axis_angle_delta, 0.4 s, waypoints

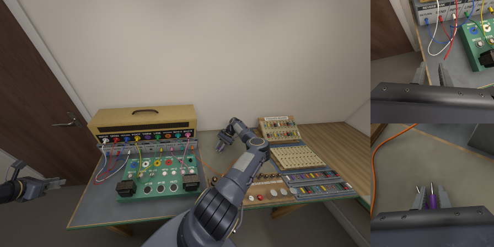R 315 -610 18, 3 58 -81, 100 -5 0, 25. L 588 219 205, 36 -49 -80, -81 -59 0, 28. Base. Head -40 41. Camera 37 -55 760, 58 -48 -66, -64 -77 0

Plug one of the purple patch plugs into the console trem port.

right position: -0.2 -2.7 0.0; rotation: -0.74 -0.66 0.11 0.2; gripper: 2.6
left position: 0.0 0.0 0.0; rotation: 0.37 0.60 0.72 0.2
base: 0.0 0.0 0.0
